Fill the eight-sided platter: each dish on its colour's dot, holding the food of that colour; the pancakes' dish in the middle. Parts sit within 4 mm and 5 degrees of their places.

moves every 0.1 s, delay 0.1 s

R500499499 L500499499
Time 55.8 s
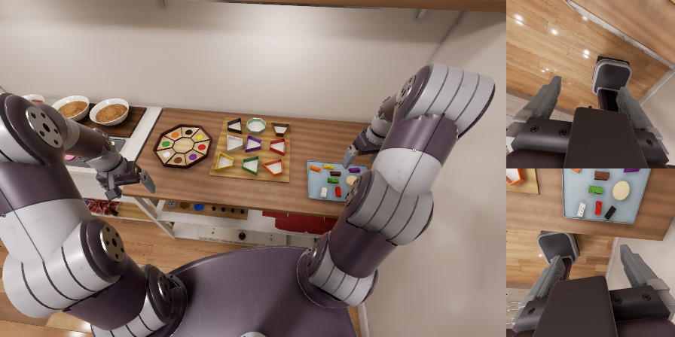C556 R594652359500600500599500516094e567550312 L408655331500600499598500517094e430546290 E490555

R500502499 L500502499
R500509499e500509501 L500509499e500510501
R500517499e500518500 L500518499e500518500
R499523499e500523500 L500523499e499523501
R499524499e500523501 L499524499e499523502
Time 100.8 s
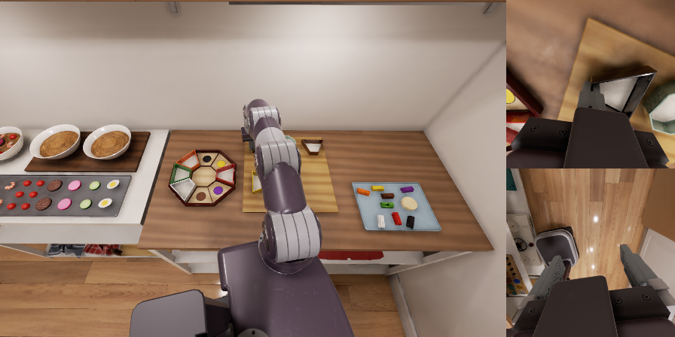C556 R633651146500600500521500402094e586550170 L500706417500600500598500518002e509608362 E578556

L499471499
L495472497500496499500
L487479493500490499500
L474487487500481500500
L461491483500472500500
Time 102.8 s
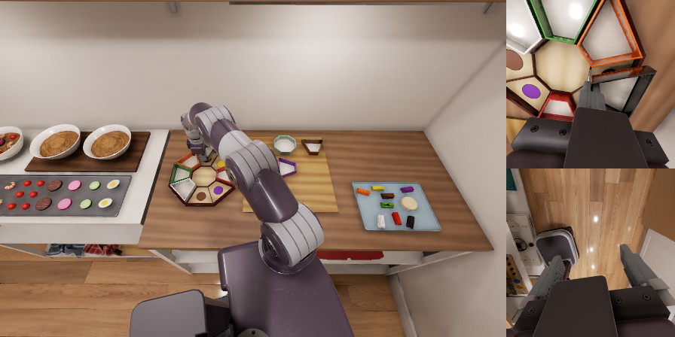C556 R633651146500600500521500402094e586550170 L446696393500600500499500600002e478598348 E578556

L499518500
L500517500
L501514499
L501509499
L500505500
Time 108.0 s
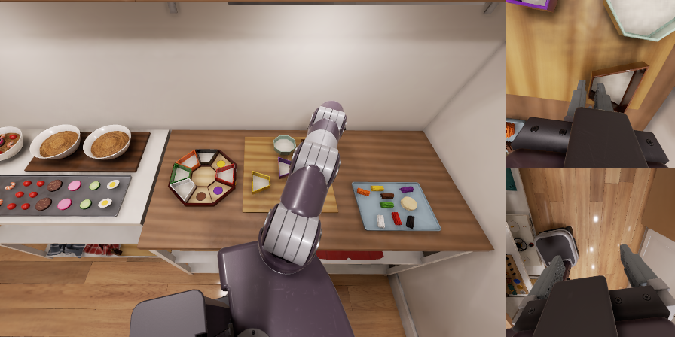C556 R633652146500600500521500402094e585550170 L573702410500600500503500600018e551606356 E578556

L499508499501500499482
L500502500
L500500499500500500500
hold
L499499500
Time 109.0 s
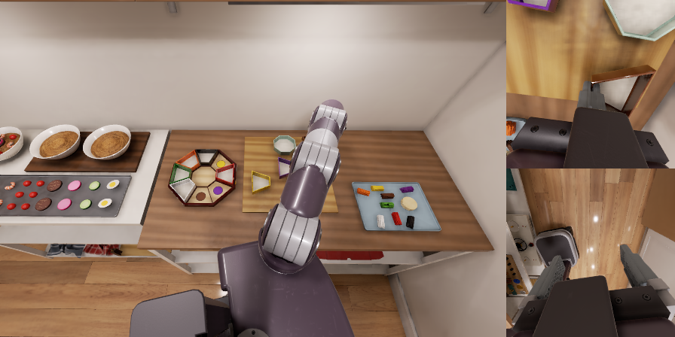C556 R633652146500600500521500402094e585550170 L573699409500600500503500600002e551604356 E578556

L481486493500513500500
L467493488500521500500
L456494485500529500500
L448495482500535501500
L442496480500539501500
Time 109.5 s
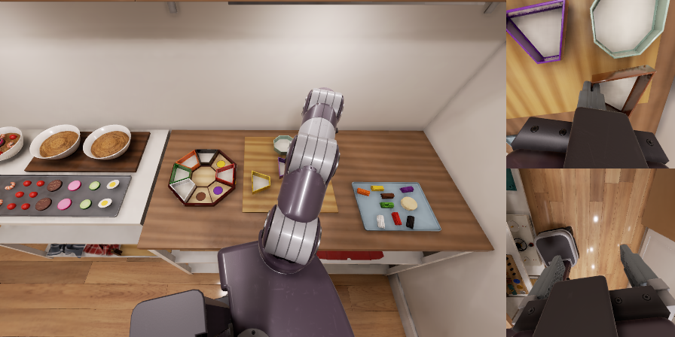C556 R633652146500600500521500402094e585550170 L558693404501600501539499592002e544590355 E578556

L440497479500540501500
L440497479500541502500
L440498478500541502500
L440499478500540501500
L440499479500541501500
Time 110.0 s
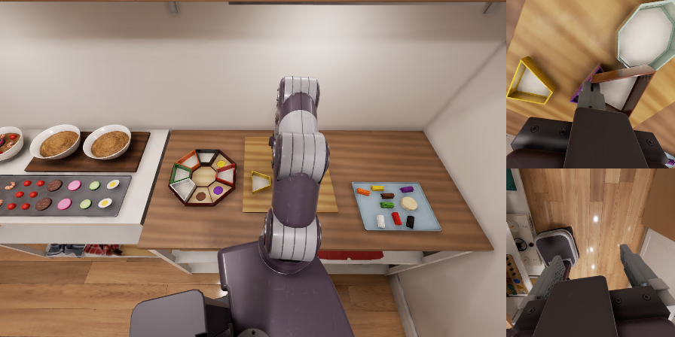C556 R633652146500600500521500402094e586550170 L527692393501600501592499540002e526579352 E578556

L440499479500541502500
L440499479500540502500
L440500479500540501500
L440500479500541501500
L440501480500541502500
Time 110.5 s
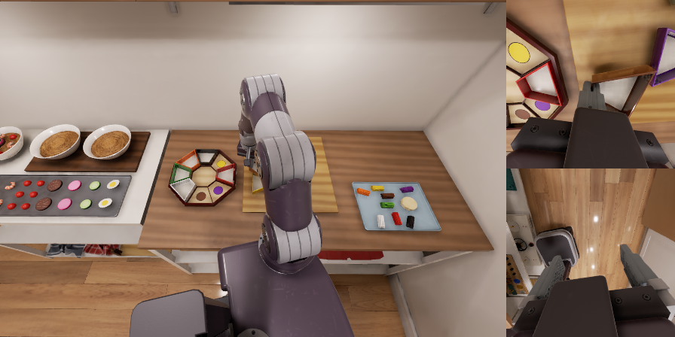C556 R633651146500600500521500402094e586550170 L499692383501600501596499473002e506575347 E578556

L440501479500541502500
L440501479500540501500
L440502480500540501500
L441503479500540502500
L446503481500536502500
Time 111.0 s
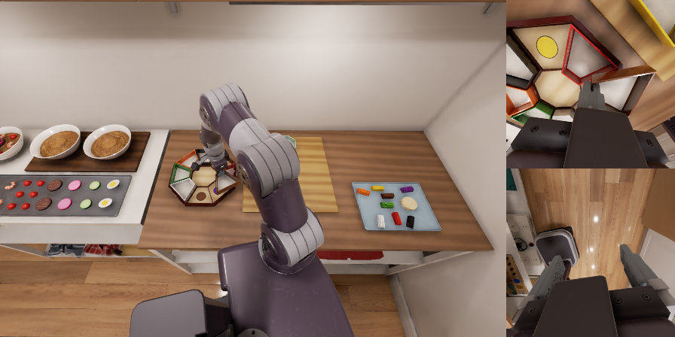C556 R633651146500600500521500402094e586550170 L467693371501600501551500414002e486577340 E578556

L454503484499531501500
L466505488499523501500
L478506492500515501500
L489504496500508501500
L496501499
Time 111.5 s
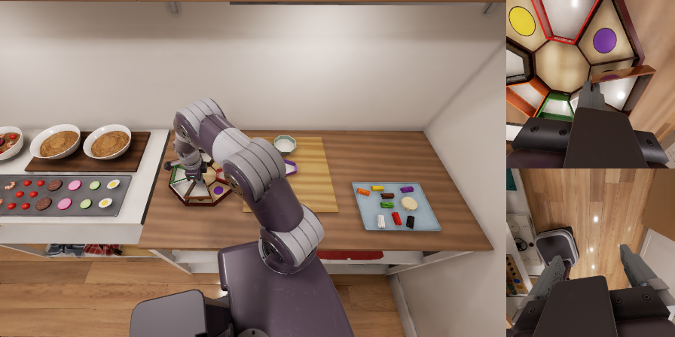C556 R633651146500600500521500402094e586550170 L446696364501600500501500400002e474582334 E578556

hold
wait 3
L501499500
L502499500
hold
hold
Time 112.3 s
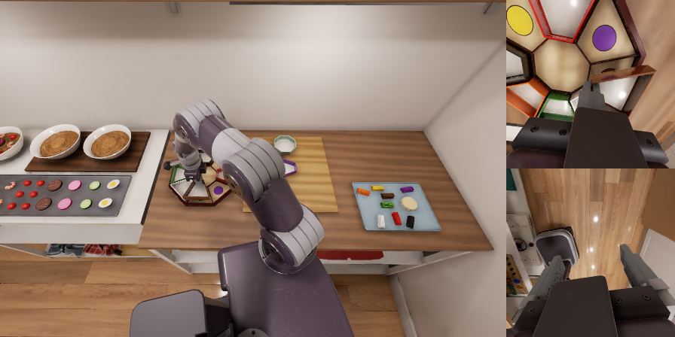C556 R633651146500600500521500402094e586550170 L446697364500600500500500400002e474583334 E578556

hold
L502506500
L503514500
L502518500
L501517500
L501514499
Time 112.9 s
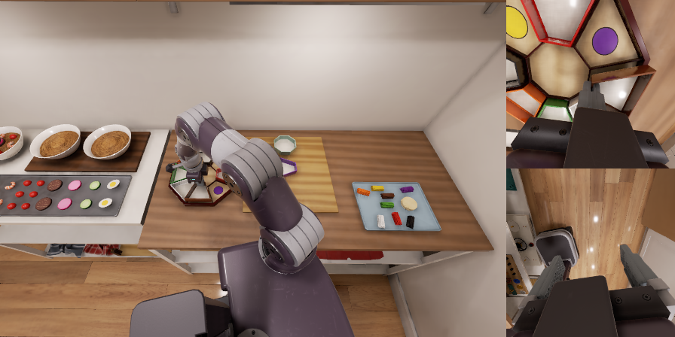C556 R633651146500600500521500402094e586550170 L446702364500600500500500400002e473587336 E578556

L500510499
L500506500
L501503500500500500516
hold
hold
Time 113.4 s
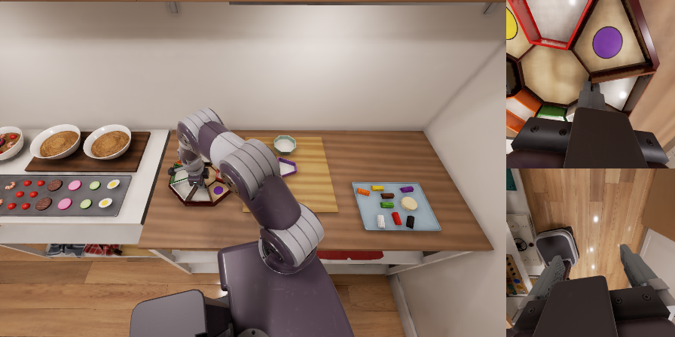C556 R633651146500600500521500402094e586550170 L446707364500600500500500400002e472591337 E578556

L500500500
L500498499
L500492499
L500485500
L501480500
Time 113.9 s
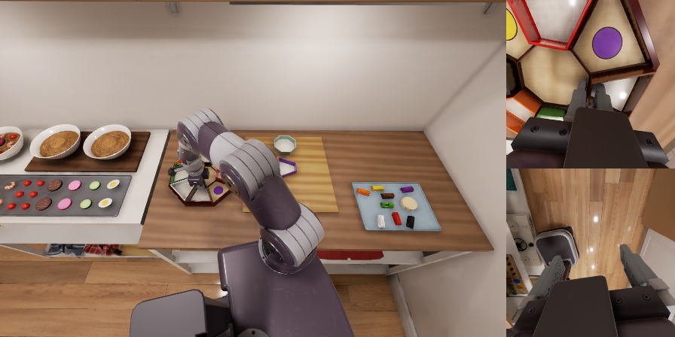C556 R633651146500600500521500402094e586550170 L446706364500600500500500400018e472590336 E578556

L502477500500498500500
L510478500500492500500
L519481501500484500500
L532485502500474500500
L543488504500464499500
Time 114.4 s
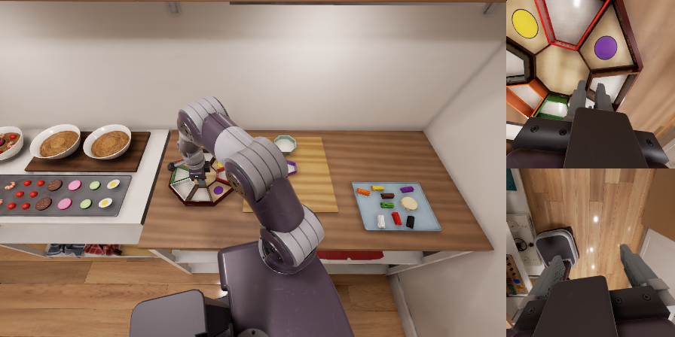C556 R633651146500600500521500402094e586550170 L450696364500600500512500401018e477580335 E578556

L553492505500456499500
L558496505500452499500
L560500505500450499500
L559501505500450498500
L554503504500454498500
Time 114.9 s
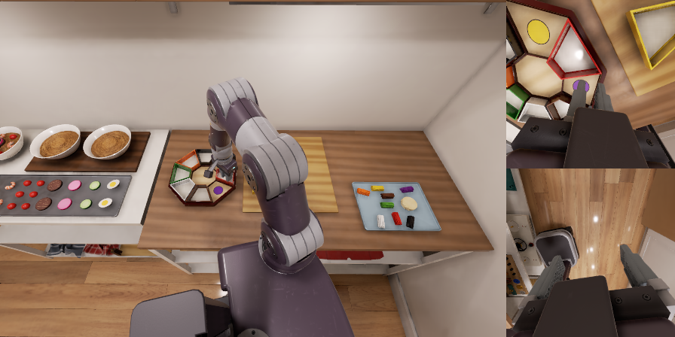C556 R633651146500600500521500402094e586550170 L474692367499600500574501433018e493572339 E578556

L546505503500461499500
L534508502500472499500
L522509502501481499500
L511507501500490499500
L503502500500497499500
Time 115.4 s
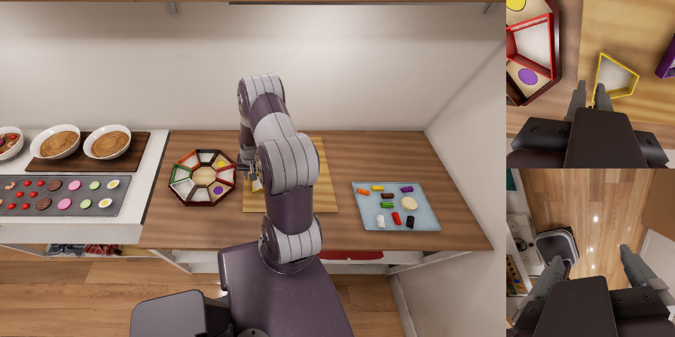C556 R633652146500600500521500402094e586550170 L499695368499600500600501499018e506573343 E578556

hold
hold
hold
L500500500
L501505500
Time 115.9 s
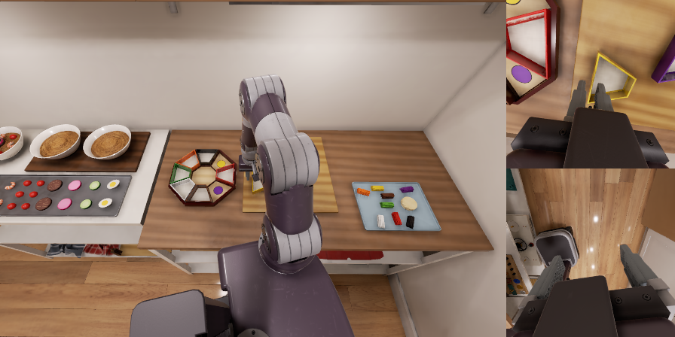C556 R633652146500600500521500402094e586550170 L500696369500600500600500502018e506574344 E578556

L503514500
L503520500
L502519500
L500514500
L500510499
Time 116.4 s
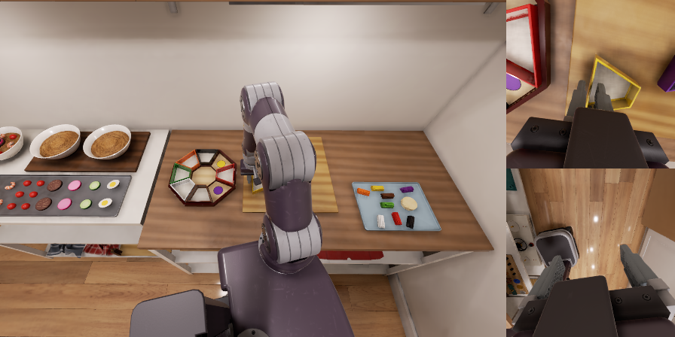C556 R633651146500600500521500402094e586550170 L501704369500600500600500502018e506580347 E578556

L500506499500499500482
hold
hold
hold
L499495500
L499488500
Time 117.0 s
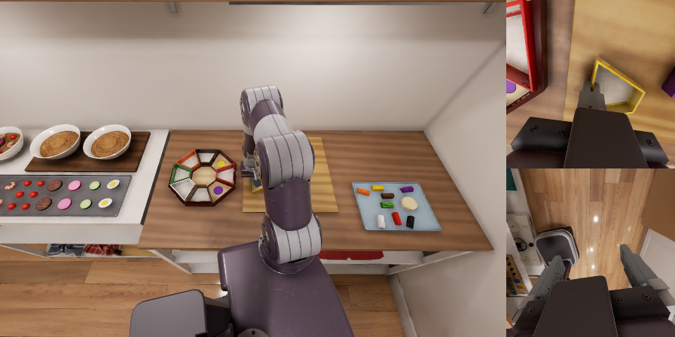C556 R633651146500600500521500402094e586550170 L501707369500600500600500503002e506583348 E578556

L500479500
L500472499
L498472501500504500500
L495480505500512500500
L490489510500522500500
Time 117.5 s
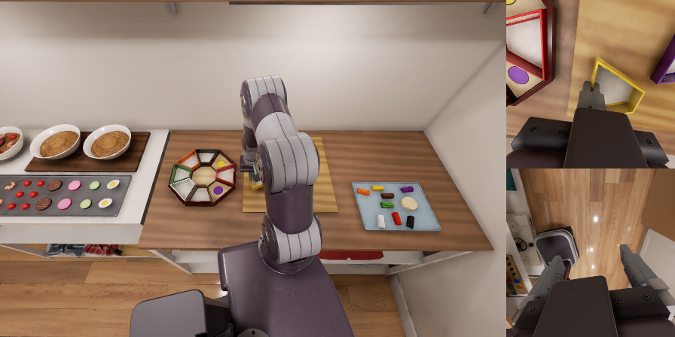C556 R633651146500600500521500402094e586550170 L501697369500600500600500502002e507573344 E578556

L485493517500532500500
L481495521500540500500
L478496523500547500500
L478497524500550501500
L477498525501551501500
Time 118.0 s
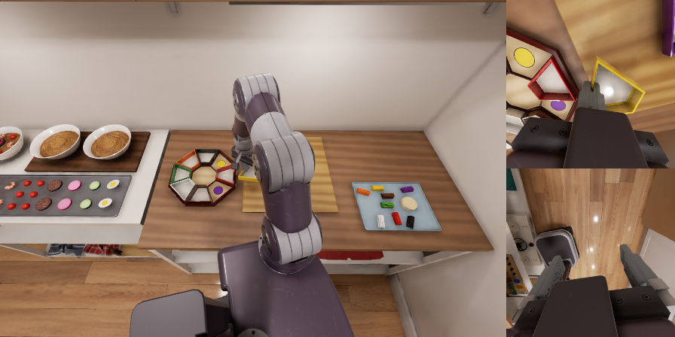C556 R633651146500600500521500402094e586550170 L492692378501600500581499441002e502574345 E578556

L477499526501551501500
L477499526501551500500
L478500525501551500500
L478501525501551501500
L478502523501548501500
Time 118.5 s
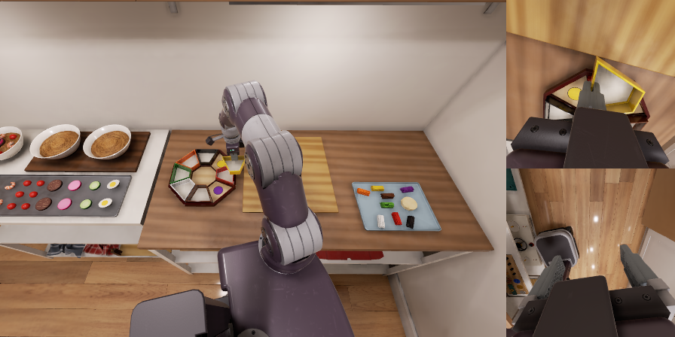C556 R633651146500600500521500402094e586550170 L481692391501600500508500400002e496582349 E578556

L481503521501543501500
L485505516501534501500
L490507511501524500500
L494506506500514500500
L498503502500506501500
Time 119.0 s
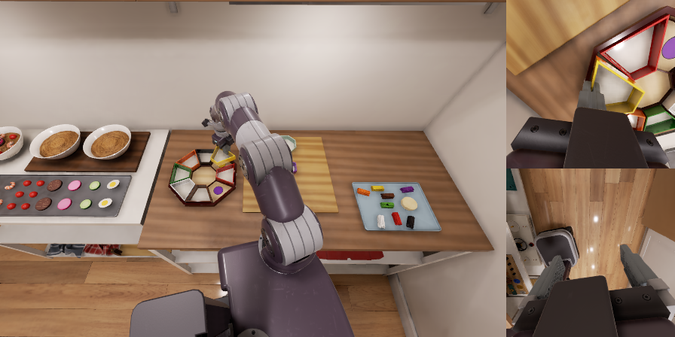C556 R633651146500600500521500402094e586550170 L471695402501600500433500426002e492593353 E578556

hold
hold
hold
hold
L499507498
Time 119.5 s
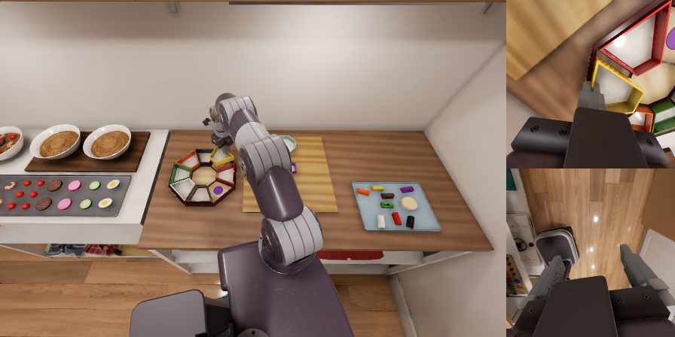C556 R633651146500600500521500402094e586550170 L470696403500600500429500429002e492595354 E578556

L498516497
L498520498
L499518499
L500514499
L501509499
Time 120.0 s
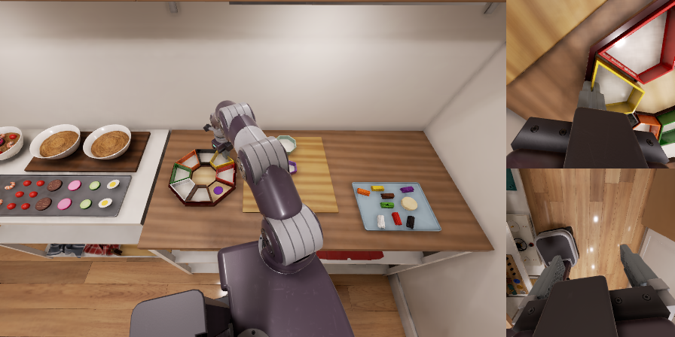C556 R633651146500600500521500402094e586550170 L470705402500600500429500429002e491601354 E578556

L501505500501500500500
L500503499501500500516
L500504499
hold
hold
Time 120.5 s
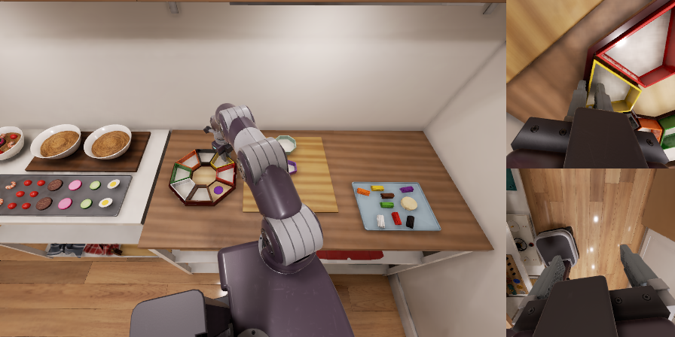C556 R633652146500600500521500402094e586550171 L469706403500600501429500429017e490603356 E578556

L502503501
L502498501
L502491500
L500483500
L501478499
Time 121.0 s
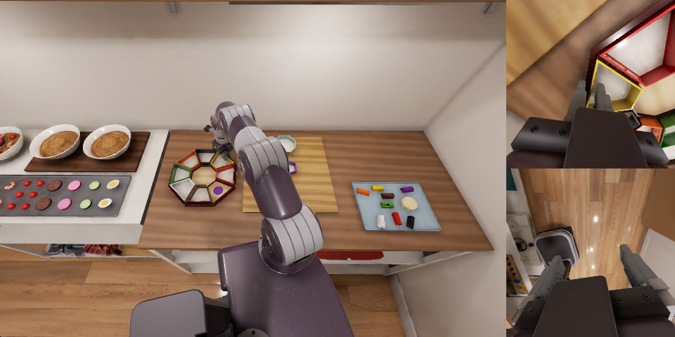C556 R633651146500600500521500402094e586550170 L470704402500600500429500429018e491601354 E578556

L508478499
L518480502
L530483505
L540486507
L549491508
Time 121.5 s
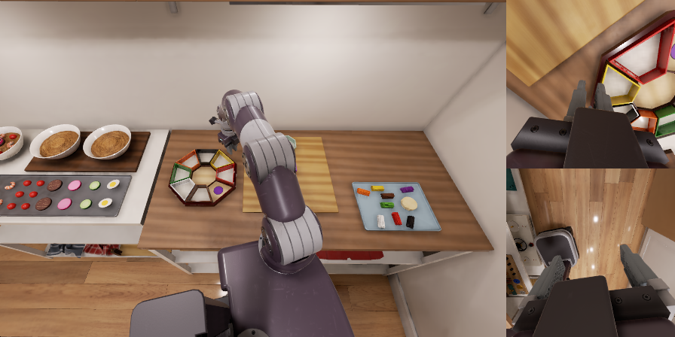C556 R633651146500600500521500402094e586550170 L479694404500600501429500429018e496592354 E578556

L554495509
L555498509
L555499509
L555500509500500499500
L555501509
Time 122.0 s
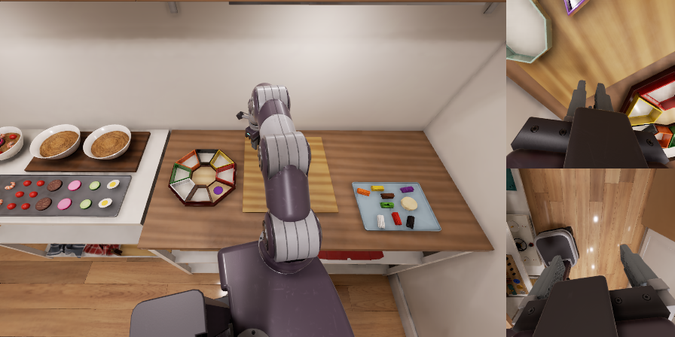C556 R633651146500600500521500402094e586550170 L508693410499600500429500429018e512589357 E578556

L549502508
L542504507
L531506505500500499500
L520508503
L509505501
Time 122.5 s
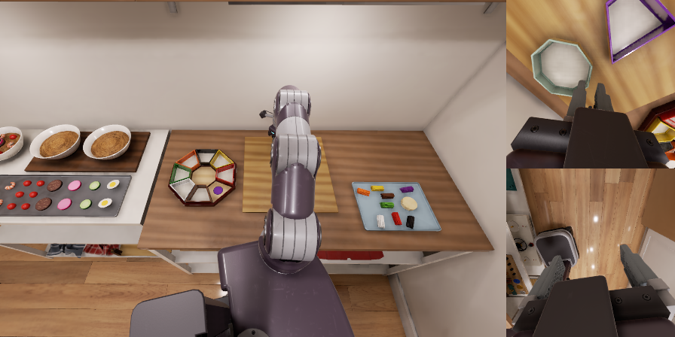C556 R633652146500600500521500402094e585550170 L530695414500600500430500429018e526594359 E578556

hold
hold
L499499499
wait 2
L499499499
L498499499
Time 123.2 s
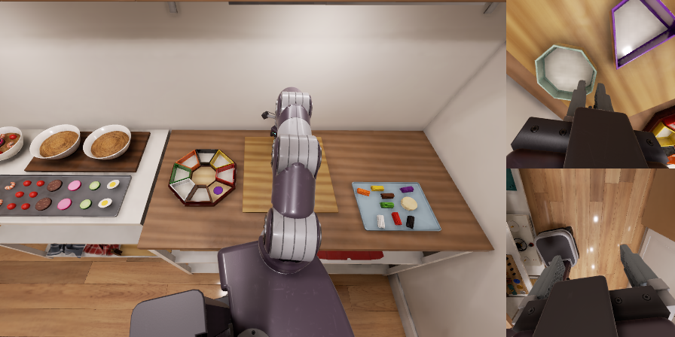C556 R633651146500600500521500402094e586550170 L532696414500600500430500429018e527595360 E578556

hold
hold
hold
L497506497
L495514496
L496519497
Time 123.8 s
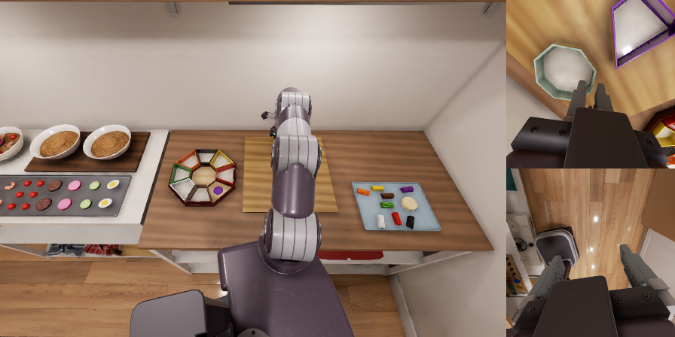C556 R633652146500600500521500402094e586550170 L531697414500600500430500429018e527596360 E578556

L499519499
L500515499
L500508499500500500482
L499502500
L499500499
